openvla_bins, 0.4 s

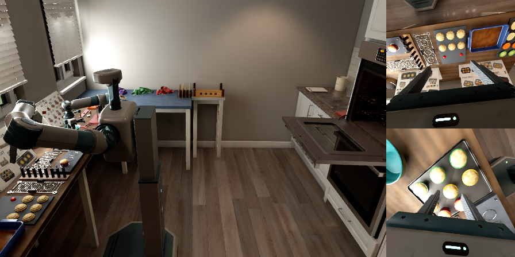R -952 67 2188, -1 91 41, 71 30 -64, 68. L -867 126 1386, -33 85 40, 1 42 -91, 126. Base. Camera 1057, 1 -91 -42

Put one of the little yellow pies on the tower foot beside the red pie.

128 128 128 128 128 128 135 128 128 128 128 128 128 252 128 128 128
